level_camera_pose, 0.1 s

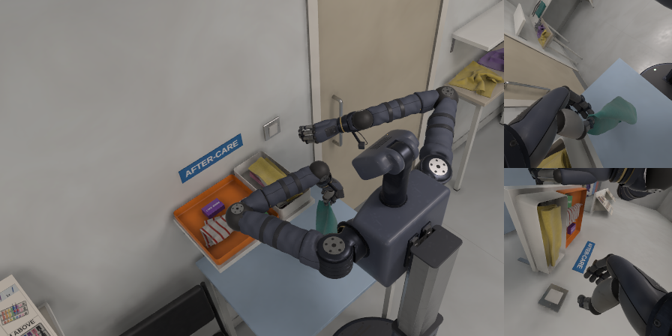R 62 1201 1338, -60 40 69, -75 0 -66, 35, tips 15 22 124, 21 72 125, 4 72 125, -13 73 122, -27 74 110. L 110 1370 1126, -30 95 -5, -77 -27 -58, 2, tips 16 -42 121, 21 -58 124, 4 -60 125, -13 -56 122, -28 -58 109. Base. Camera 1763, -9 71 70, 99 13 0
R516800585440540569425500434035t500500500i500500500m500500500r500500500l500500500 L528843531470595495423473442002t500500500i500500500m500500500r500500500l500500500 B500500500

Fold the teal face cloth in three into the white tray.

L528843531470595495423473442000t500498499i500502499m500501500
